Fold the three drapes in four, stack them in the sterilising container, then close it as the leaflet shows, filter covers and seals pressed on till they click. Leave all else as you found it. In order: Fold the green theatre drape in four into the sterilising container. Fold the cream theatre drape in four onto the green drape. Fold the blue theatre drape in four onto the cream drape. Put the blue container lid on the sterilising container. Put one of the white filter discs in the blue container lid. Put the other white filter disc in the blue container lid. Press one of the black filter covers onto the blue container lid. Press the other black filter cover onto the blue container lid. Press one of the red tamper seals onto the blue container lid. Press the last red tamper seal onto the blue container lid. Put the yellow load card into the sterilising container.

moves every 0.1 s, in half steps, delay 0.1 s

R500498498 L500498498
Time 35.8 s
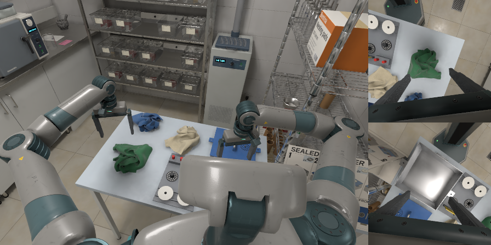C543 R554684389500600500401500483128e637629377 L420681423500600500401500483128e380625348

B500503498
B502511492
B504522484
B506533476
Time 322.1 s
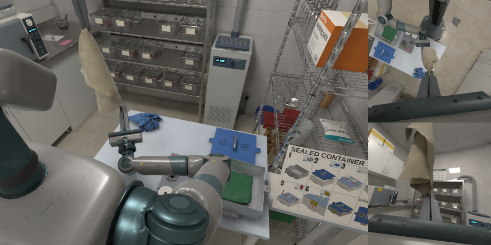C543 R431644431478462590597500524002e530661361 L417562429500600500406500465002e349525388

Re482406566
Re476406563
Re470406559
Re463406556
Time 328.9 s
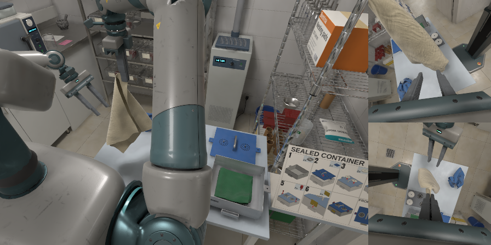C543 R442608425499600500517500599002e495523359 L408651431555582486449519416045e304581390

hold
hold
hold
L502498496
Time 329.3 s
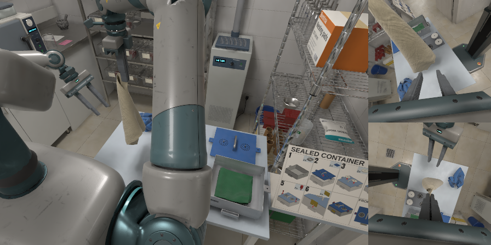C543 R442608425499600500517500599002e495523359 L408651431555582486449519416045e304581390

hold
hold
L490504499493496489500
L476512502486492477500
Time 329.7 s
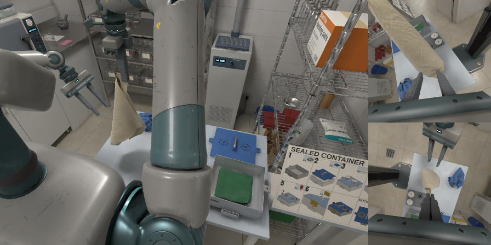C543 R442608425499600500517500599002e495523359 L408651431555582486449519416045e304581390

L464520505479488466500
L456522506476486462500
L457522508474484462500
L459522508474484462500
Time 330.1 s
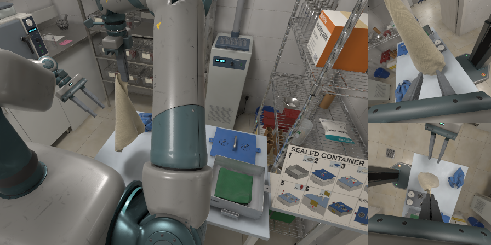C543 R442608425499600500517500599002e495523359 L403654432569569481458518411045e299589385

L466526505476486464500
L474534499476490464500
L480538496477492466500
L481540494477494466500e502566498
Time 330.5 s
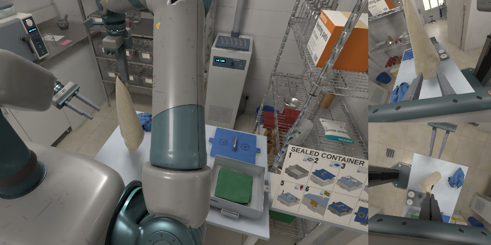C543 R442608425499600500517500599002e495522359 L397659433583551478467512406045e295597381

L483536496479494470500e504570498
L485532495481494474500e506576497
L487528495484496475500e505580489
L487528495484496475500e509590489
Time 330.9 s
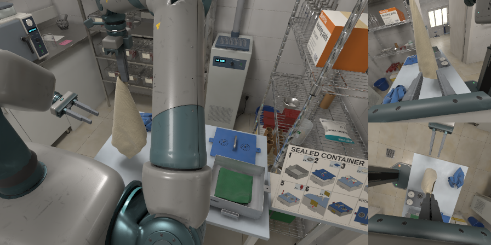C543 R442608425499600500517500599002e495523359 L394665433590536476471507404045e295608380

L487528495484496475500e510598483
L487528495484494477500e512596483
L489520495e509570485
hold
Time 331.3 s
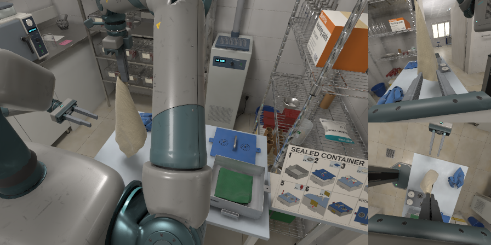C543 R442608425499600500517500599002e495522359 L392670433595520475475501403045e296622378

hold
L502498496500500498500
hold
L502498498
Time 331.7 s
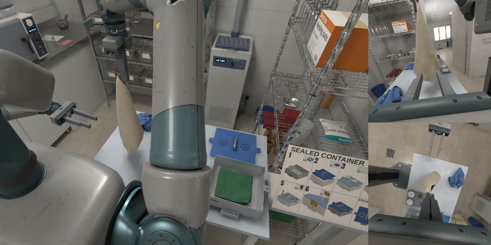C543 R442608425499600500517500599002e495523359 L391671433595517476475500403045e296626376

hold
hold
hold
hold
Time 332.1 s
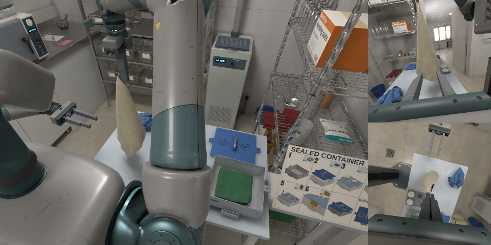C543 R442608425499600500517500599002e495523359 L391671433596517476475500403045e296627376

hold
hold
hold
hold
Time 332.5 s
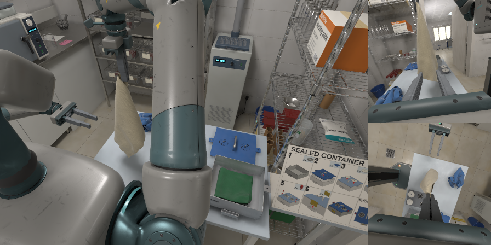C543 R442608425499600500517500599002e495523359 L391671433595517476475500403045e296627376

hold
hold
hold
hold
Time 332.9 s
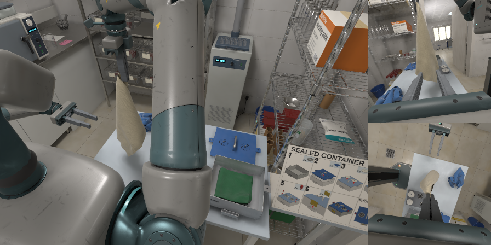C543 R442608425499600500517500599002e495523359 L391671433595517476475500403045e296627376

hold
hold
hold
hold
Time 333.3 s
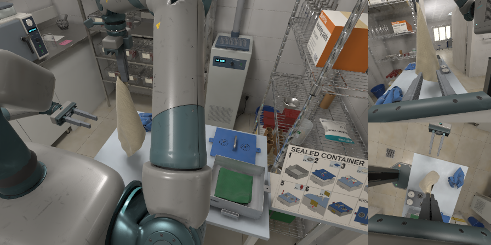C543 R442608425499600500517500599002e495523359 L391671433595517476475500403045e296627376

hold
hold
hold
hold
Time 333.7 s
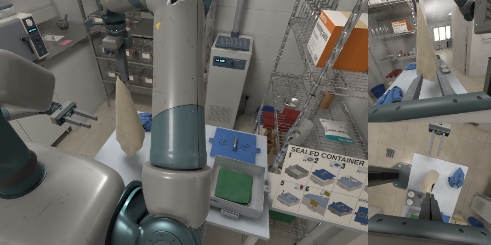C543 R442608425499600500517500599002e495523359 L391671433595517476475500403045e296627376

hold
hold
hold
hold
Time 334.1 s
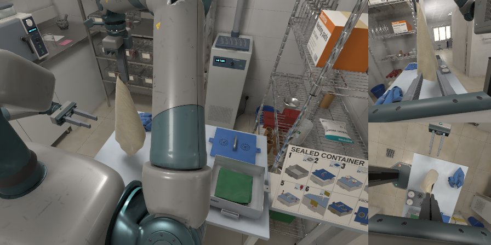C543 R442608425499600500517500599002e495523359 L391671433595517476475500403045e296627376

hold
hold
hold
hold
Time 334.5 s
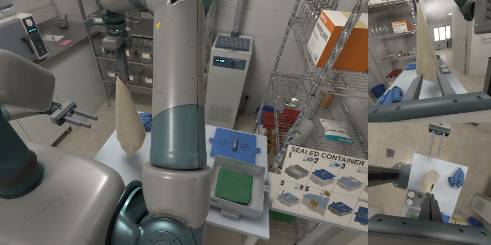C543 R442608425499600500517500599002e495523359 L391671433595517476475500403045e296627376

hold
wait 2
R502498496500488500500
R502498496500476500500
R502498496500466500500
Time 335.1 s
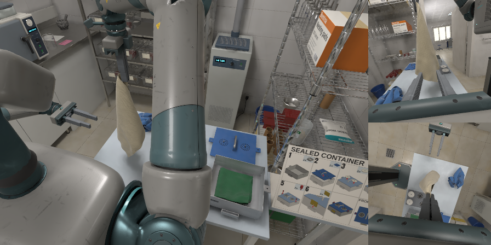C543 R442608425499600500516500599002e495523359 L391671433595517476475500403045e296627376

R504498496500462500500
R504498496500460500500
R504498496500460500500
R502498496502460500500
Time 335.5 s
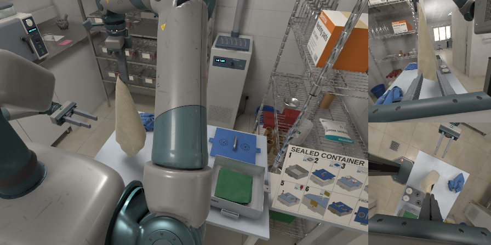C543 R442608425500600499496501600002e498524361 L391671433595517476475500403045e296627376

R502498496502460500500
R502498496500460500500e503512512
R502498496500460500500
R502498498500460500500
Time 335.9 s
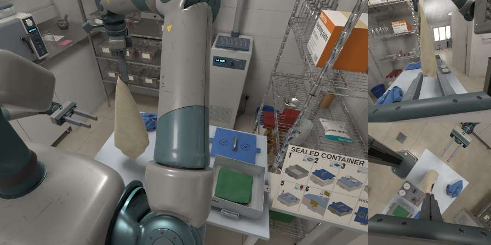C543 R442608425500600500474500597002e500526362 L391671433595517476475500403045e296626376

R502498498500460500500
R502498496500460500500
R504498496500462500500
R504498496500462500500
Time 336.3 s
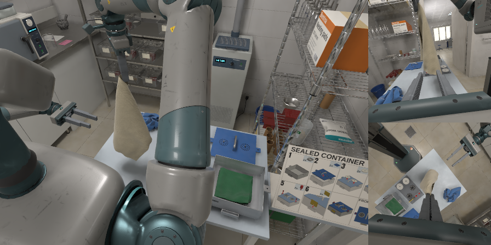C543 R442608425500600500456500590002e501527364 L391671433596517476475500403045e296626376

R504498496500460500500
R502498496500460500500
R502500496500460500500
R502500498500460500500e501514510
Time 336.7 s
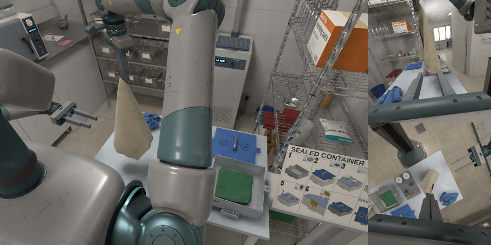C543 R442608425500600500438500578002e503529365 L391671433595517476475500403045e296626376

R502498496500460500500
R502496496502460500500
R502498496502462500500
R502498496500462500500
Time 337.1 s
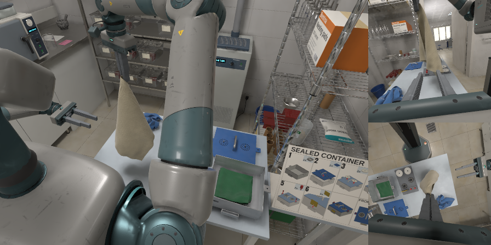C543 R442608425500600500421500561002e504531366 L391671433595517476475500403045e296626376

R502498496500462500500
R502498498500460500500
R504498498500460500500
R502498496500460502500
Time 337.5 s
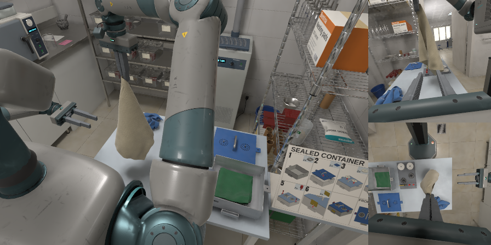C543 R442608425500600500410500543002e506533367 L391671433595517476475500403045e296626376

R502498496500460500500
R502498496500460500500e501514510
R502498496500460500500
R502498498500460500500
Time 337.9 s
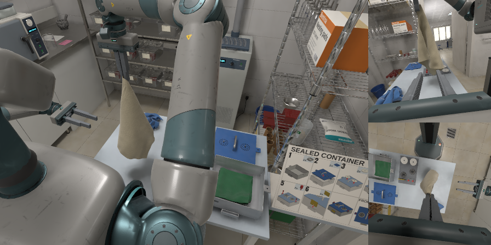C543 R442608425500600500402500522002e507535369 L391671433595517476475500403045e296626376

R502498496500464500500
R502498496500474500500
hold
hold
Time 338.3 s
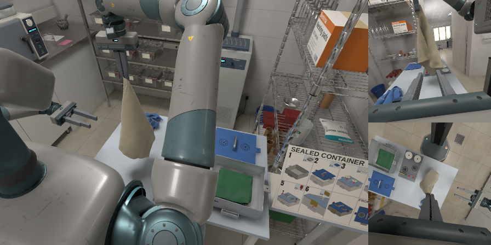C543 R442608425500600500400500503002e508536370 L391671433596517476475500403045e296626376

hold
R502498496500498500500
hold
hold
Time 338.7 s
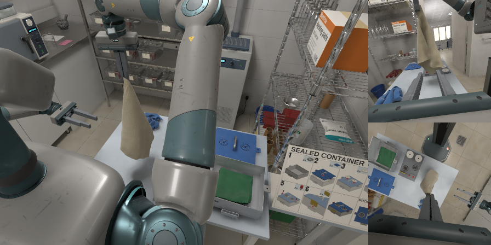C543 R442608425500600500400500499002e508537370 L391671433595517476475500403045e296626376

hold
hold
hold
hold
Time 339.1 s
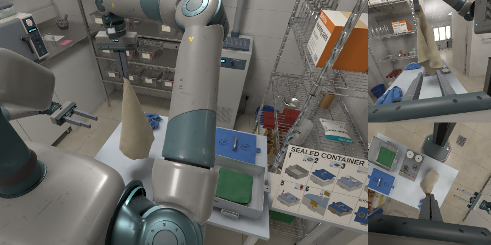C543 R442608425500600500400500499002e508537370 L391671433595517476475500403045e296626376

hold
hold
hold
hold
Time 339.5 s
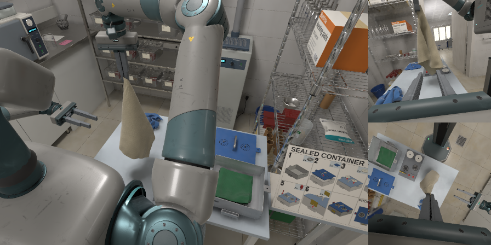C543 R442608425500600500400500499002e508537370 L391671433595517476475500403045e296626376

hold
hold
hold
hold
hold
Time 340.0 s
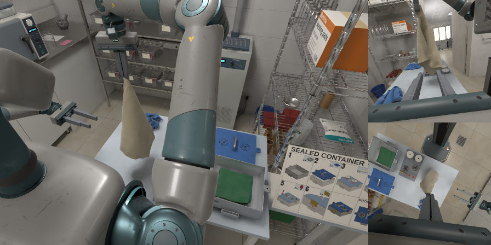C543 R442608425500600500400500499002e508537370 L391671433595517476475500403045e296626376

hold
hold
hold
hold
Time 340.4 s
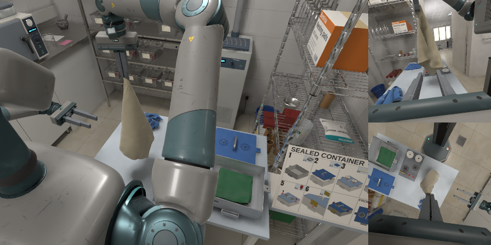C543 R442608425500600500400500499002e508537370 L391671433595517476475500403045e296626376

hold
hold
hold
hold
hold
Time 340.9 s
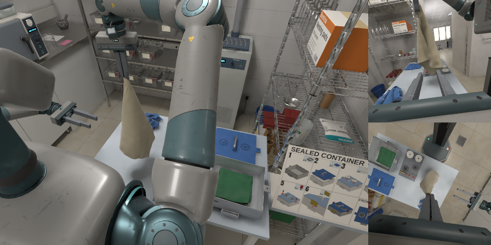C543 R442608425500600500400500499002e508537370 L391671433595517476475500403045e296626376

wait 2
R504498498512500501500
R502498498524500502500
R504496498534500501500
R504496498536500500500e521460464
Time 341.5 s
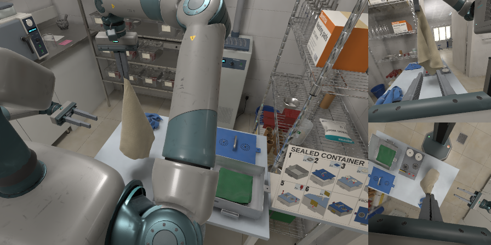C543 R442608425500600505400500499002e510535369 L391671433596517476475500403045e296626376

R502496500538500500500
R502496500538500500500
R500496500538498500500
R502494500538498502500
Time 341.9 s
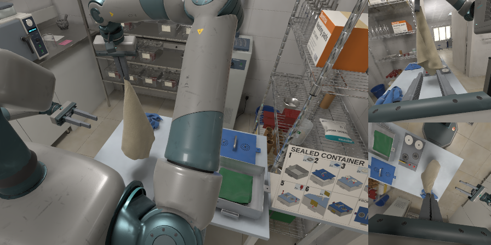C543 R442608426500597525400500499002e513528362 L391671433595517476475500403045e296626376

R502494498538498502500
R502494498538500502500
R502494498536500500500e484460463
R502496498536500500500
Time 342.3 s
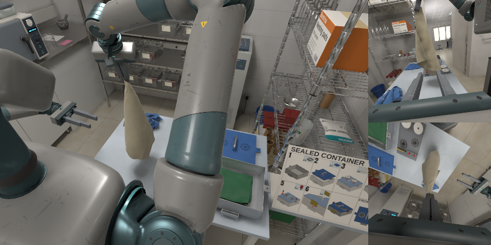C543 R443607426499589545400500499002e515522356 L391671433595517476475500403045e296626376

R502498498536500500500
R502498498538500500500
R502496498538500500500
R502496498538498500500
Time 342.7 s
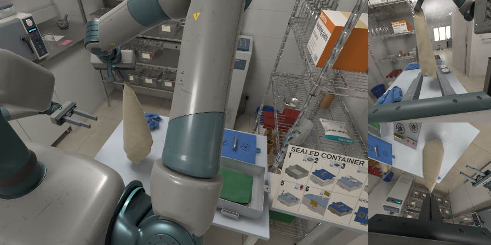C543 R443607426499578562400500499002e511516350 L391671433596517476475500403045e297626376

R502496498538498500500
R502496498538500500500
R500496498538500500500
R500494498536500500500e468510517
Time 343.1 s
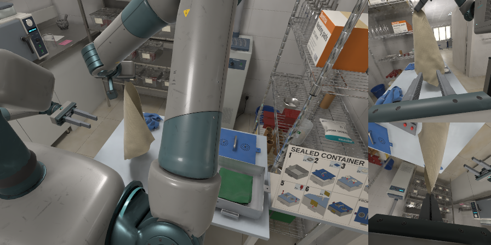C543 R443607427499564577400500499002e507514349 L391671433595517476475500403045e297626376

R500494496526498501500
hold
hold
R502498496502500500500
